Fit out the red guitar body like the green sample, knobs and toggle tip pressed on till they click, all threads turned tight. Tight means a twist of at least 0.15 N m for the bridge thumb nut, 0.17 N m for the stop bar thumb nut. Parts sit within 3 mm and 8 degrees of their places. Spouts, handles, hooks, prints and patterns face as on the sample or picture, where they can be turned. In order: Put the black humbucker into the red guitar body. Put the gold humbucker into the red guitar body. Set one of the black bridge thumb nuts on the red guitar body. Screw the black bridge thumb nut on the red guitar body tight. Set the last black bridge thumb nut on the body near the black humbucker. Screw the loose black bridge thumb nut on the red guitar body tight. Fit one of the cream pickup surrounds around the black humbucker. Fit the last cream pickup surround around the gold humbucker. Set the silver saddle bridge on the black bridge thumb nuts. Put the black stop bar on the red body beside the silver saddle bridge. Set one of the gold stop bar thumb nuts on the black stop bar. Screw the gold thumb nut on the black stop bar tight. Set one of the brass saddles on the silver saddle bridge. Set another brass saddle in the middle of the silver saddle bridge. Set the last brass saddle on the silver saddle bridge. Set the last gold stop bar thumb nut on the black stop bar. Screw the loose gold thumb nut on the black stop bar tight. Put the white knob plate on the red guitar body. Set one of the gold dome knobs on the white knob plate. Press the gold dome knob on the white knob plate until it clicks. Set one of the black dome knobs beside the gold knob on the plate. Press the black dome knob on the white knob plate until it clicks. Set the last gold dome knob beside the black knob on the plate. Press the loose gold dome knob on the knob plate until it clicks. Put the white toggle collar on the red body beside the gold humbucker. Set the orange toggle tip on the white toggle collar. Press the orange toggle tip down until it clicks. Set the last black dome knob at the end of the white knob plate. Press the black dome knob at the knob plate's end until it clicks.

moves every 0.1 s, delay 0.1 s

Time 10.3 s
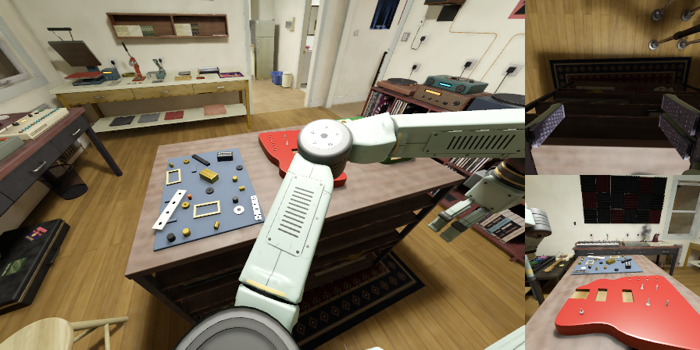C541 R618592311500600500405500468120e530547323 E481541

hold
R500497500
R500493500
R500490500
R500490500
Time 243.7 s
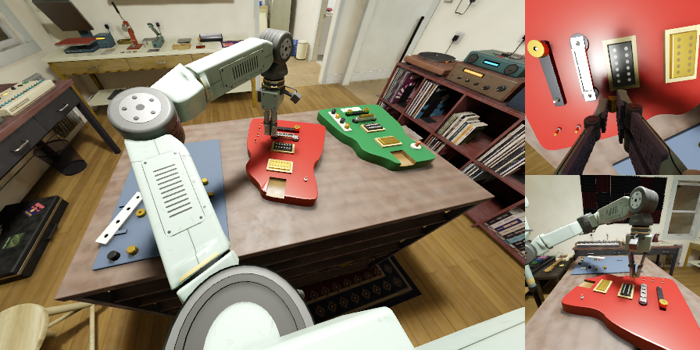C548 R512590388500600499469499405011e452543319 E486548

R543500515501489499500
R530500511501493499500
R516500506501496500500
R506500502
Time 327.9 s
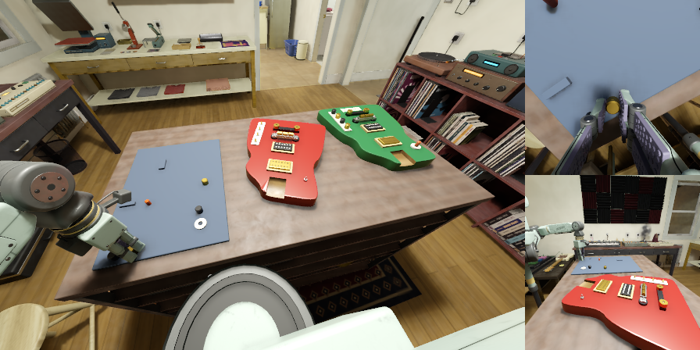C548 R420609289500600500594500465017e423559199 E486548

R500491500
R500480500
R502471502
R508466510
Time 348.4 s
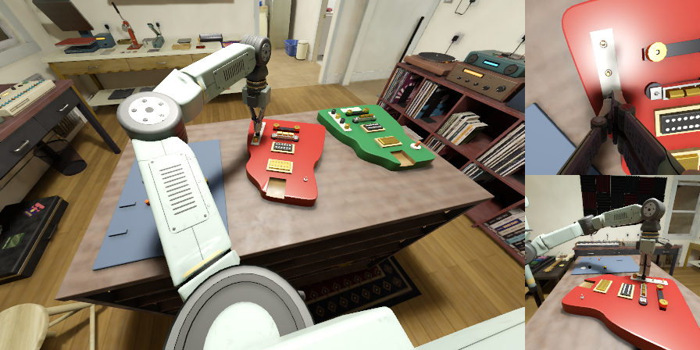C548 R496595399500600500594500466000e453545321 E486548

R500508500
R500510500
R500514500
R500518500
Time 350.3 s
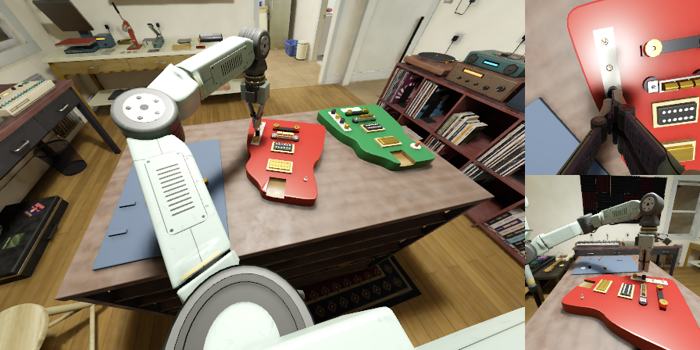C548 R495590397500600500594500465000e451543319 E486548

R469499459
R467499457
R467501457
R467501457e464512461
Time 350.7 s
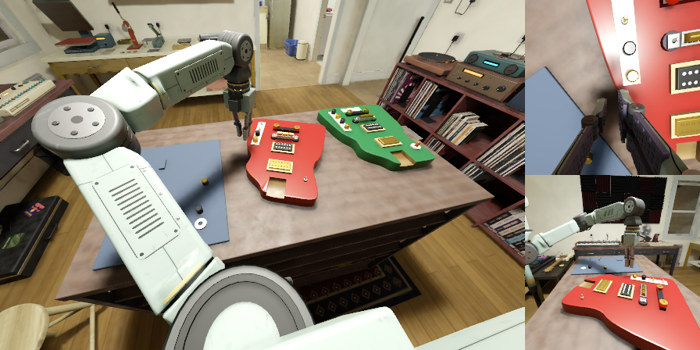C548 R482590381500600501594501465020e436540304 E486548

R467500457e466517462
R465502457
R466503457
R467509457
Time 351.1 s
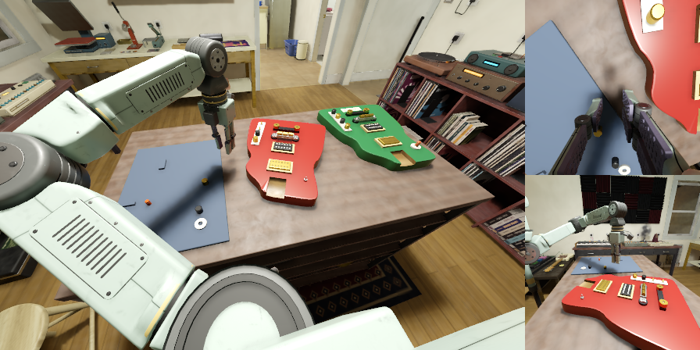C548 R469590363500600501594500466028e422544287 E486548

R469515460
R475520468
R483519478
R491514489
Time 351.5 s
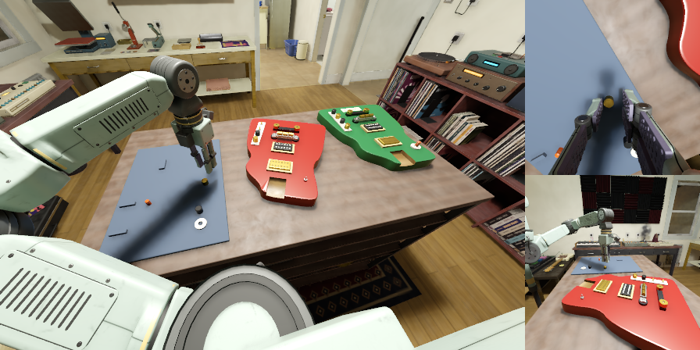C548 R456595347500600501594500466028e413548268 E486548

R497508497
hold
hold
hold
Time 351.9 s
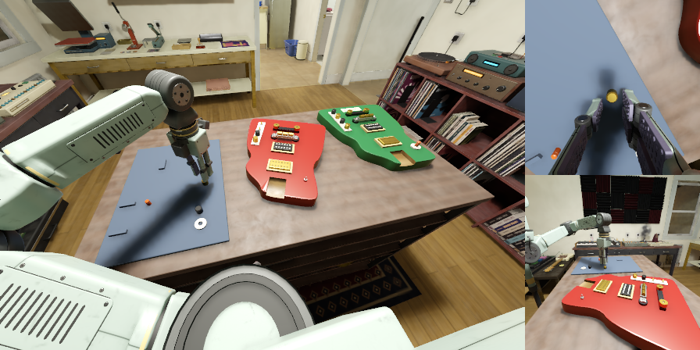C548 R454600344500600500594500465028e412551265 E486548

R499502500
R499504501
R499510501
R500515500
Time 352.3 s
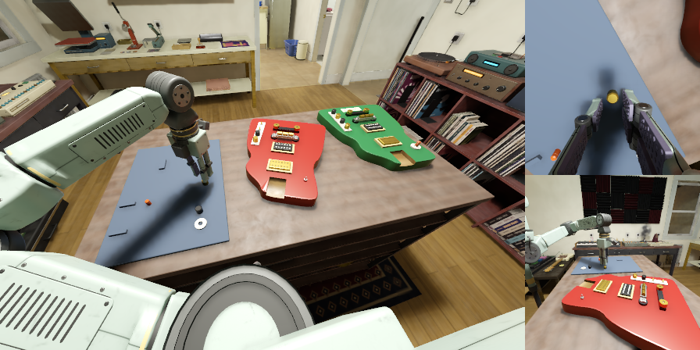C548 R453600344500600500594500465028e412551265 E486548

R500518499
R500517500
R500512500
R500507500
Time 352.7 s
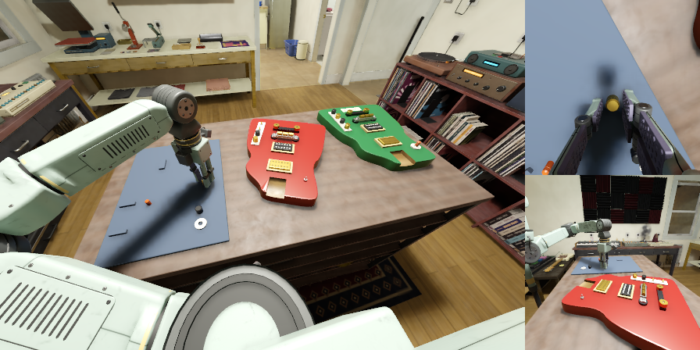C548 R453608344500600500594500466028e411554265 E486548

hold
R500501500
R500500500500501500472
hold
R500500500500500500500
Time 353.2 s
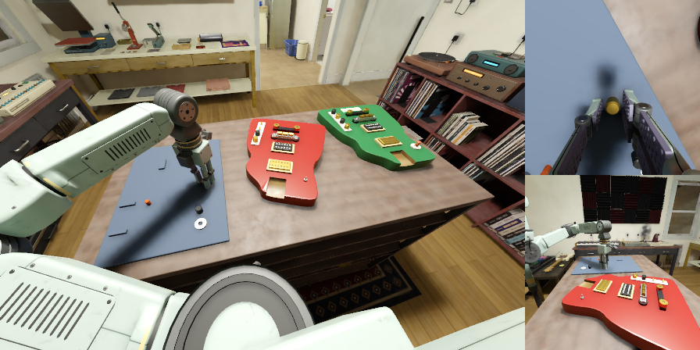C548 R453609344500600500594500465028e411555265 E486548

hold
hold
hold
hold
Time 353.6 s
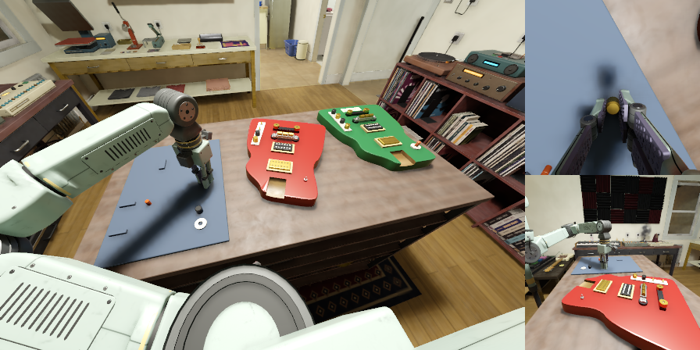C548 R453609344500600500594500465018e411555265 E486548

hold
R500497500
R500492501
R502482503
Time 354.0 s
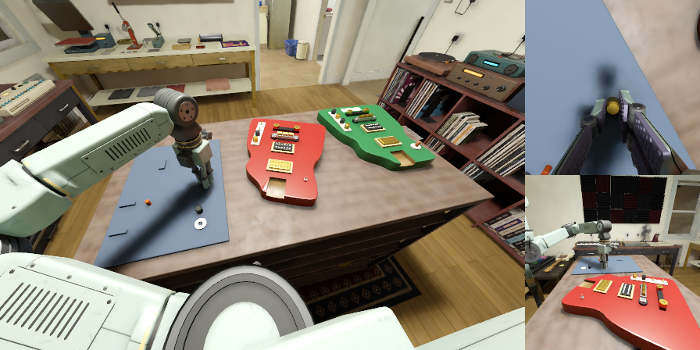C548 R453608344500600500594500465017e411555265 E486548

R506473508
R514467519
R521467531
R527475539
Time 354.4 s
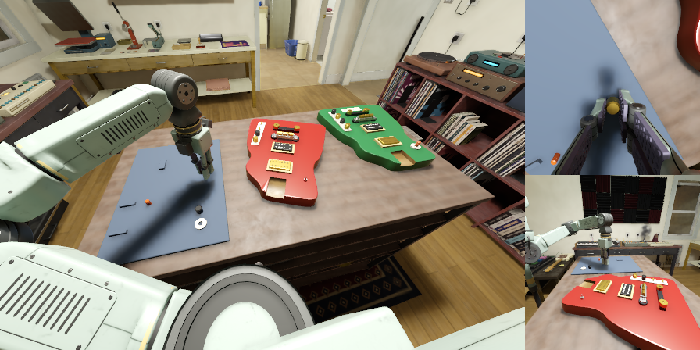C548 R456598348500600500594500465017e413549270 E486548

R529484542
R530493543
R531498544
R531500545
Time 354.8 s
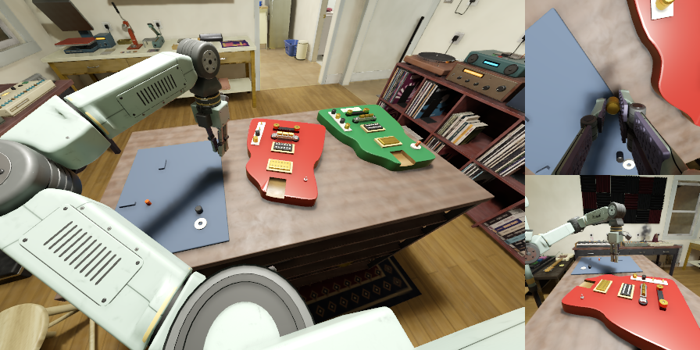C548 R468590365500600499594500465017e423544289 E486548

R530500545
R530501544
R530501544
R530501544
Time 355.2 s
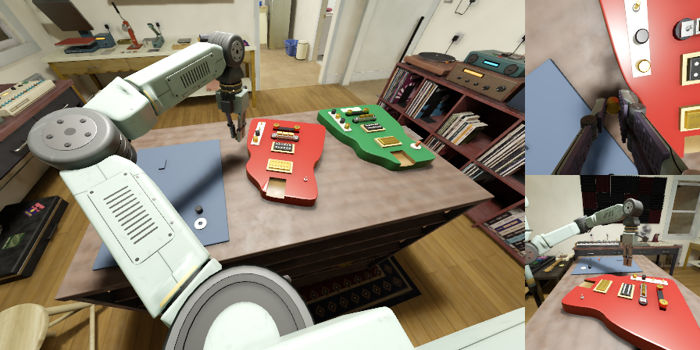C548 R481590383500600499594500465017e436544307 E486548

R530501545
R528501542
R525501537
R517501526
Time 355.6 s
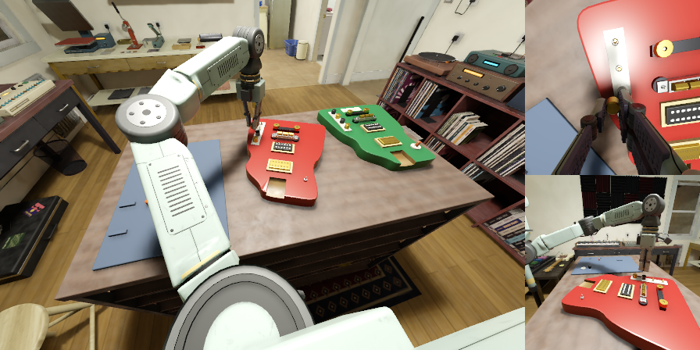C548 R493590401500600499594499465017e455546322 E486548

R509502515
R502501507
hold
hold
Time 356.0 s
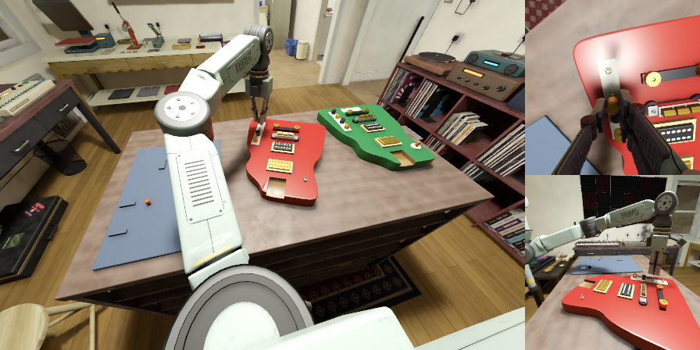C548 R498590409500600500594500465017e464548327 E486548

hold
hold
R500502500
R500504500
R500507500
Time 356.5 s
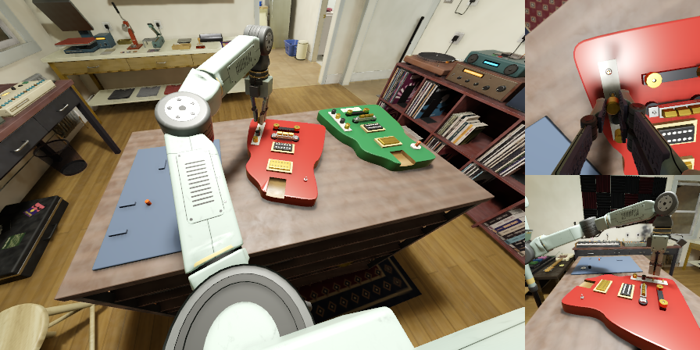C548 R498591409500600500594500465017e464548327 E486548

R500510500
R500512500
R500512500
R500512500
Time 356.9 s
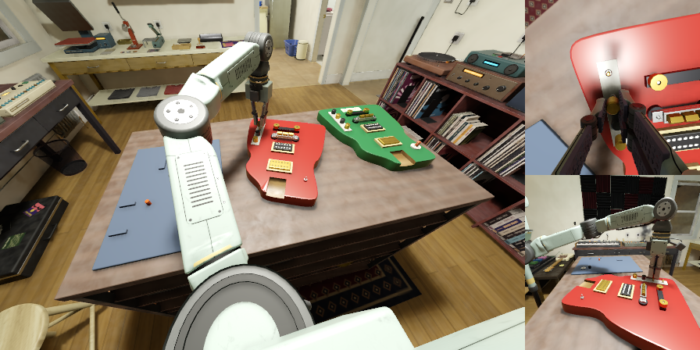C548 R498595409500600500594500465017e463550328 E486548

R500511500
R500508500
R500504500
hold
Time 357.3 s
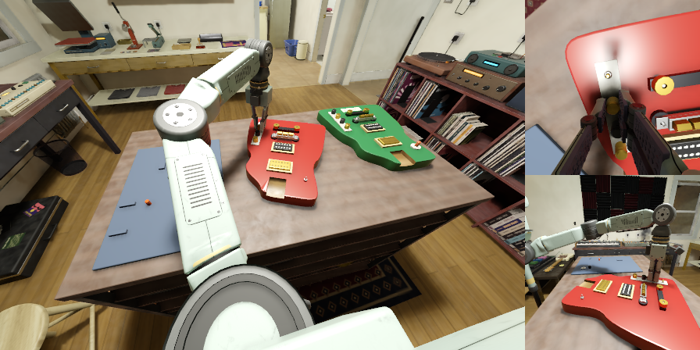C548 R498598409500600500594500465017e462551328 E486548

hold
R500503500500500500510
R500503500500500500509
hold
hold
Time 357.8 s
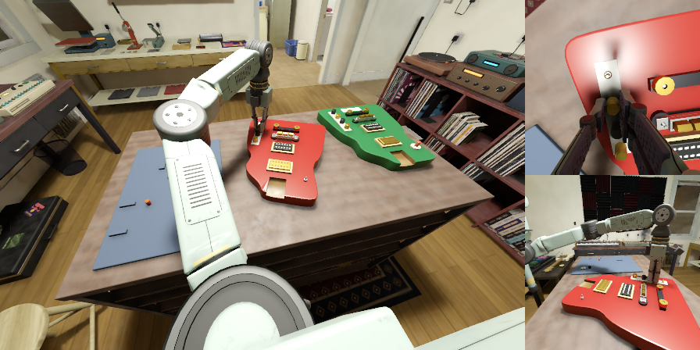C548 R498599409500600500594500465021e462552328 E486548

hold
hold
R500499500
R500497500
R500493500
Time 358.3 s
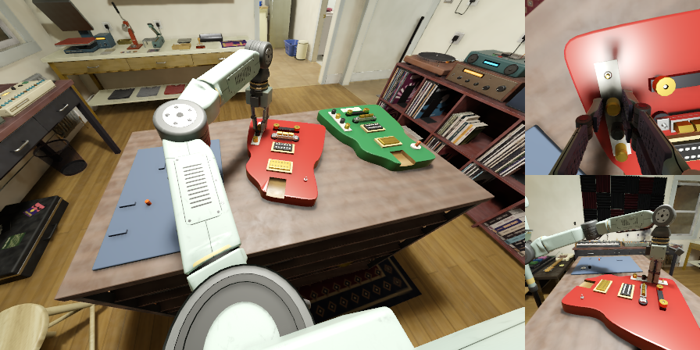C548 R498599409500600500594500465026e462552328 E486548

R500489500
R500488500
R501491500
R501495500
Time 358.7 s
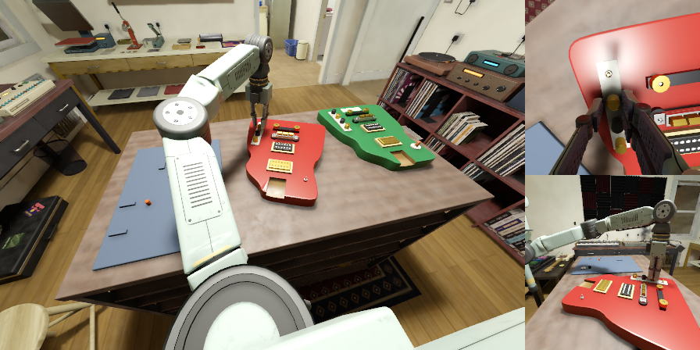C548 R498595409500600500594500465026e463550327 E486548

hold
hold
R500500500500500500474
hold
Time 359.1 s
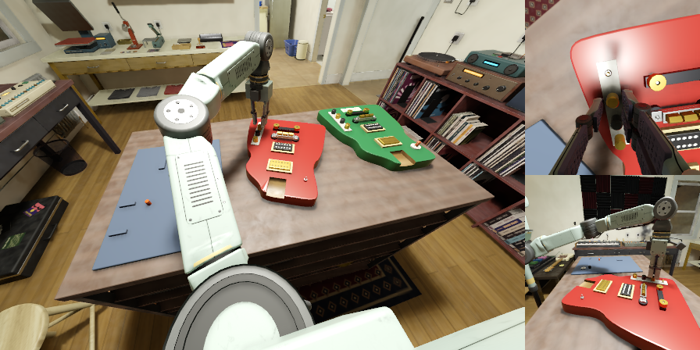C548 R498594409500600500594500465026e463549328 E486548

hold
hold
hold
hold
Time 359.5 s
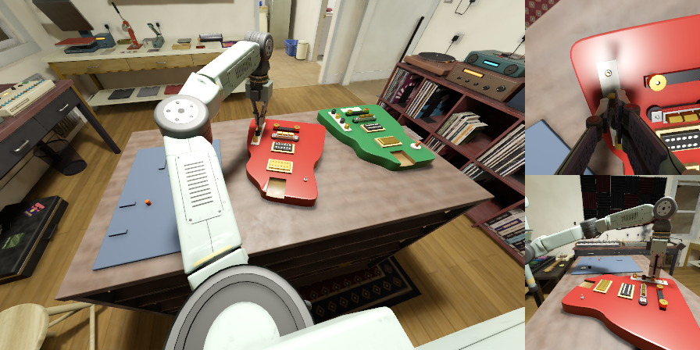C548 R498594409500600500594500465003e463549328 E486548

hold
R500501500
R500502500
R500505500
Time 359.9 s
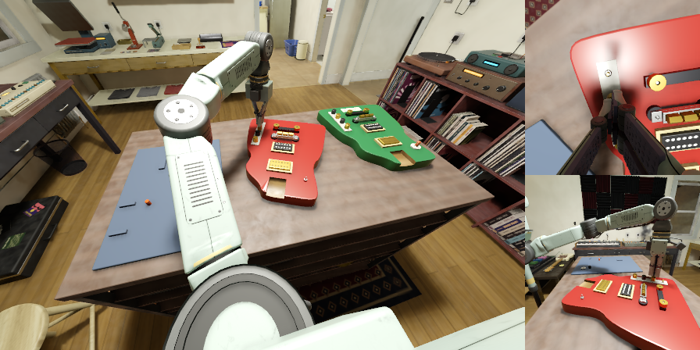C548 R498594409500600500594500465000e463549328 E486548

R500507500
R499509500
R499511500
R499515500
